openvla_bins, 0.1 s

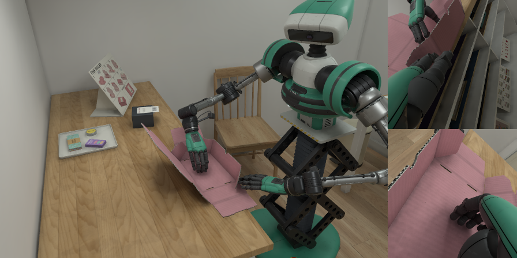R 27 145 1292, 2 88 47, 34 43 -84, 75, tips 15 1 124, 21 91 126, 4 91 125, -12 93 122, -27 91 109. L 259 256 1139, -22 76 62, 75 54 -38, 29, tips 55 -104 74, 27 -143 97, 5 -153 102, -17 -146 97, -39 -123 85. Base. Camera 1605, -2 -88 -47

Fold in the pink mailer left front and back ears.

128 128 128 128 128 128 204 128 128 128 128 128 128 128 129 128 128 128 128 128 128 128 118 129 125 127 136 132 79 128 128 128 128 128 128 128 128 128 128 128 128 128 128 128 128 128 128
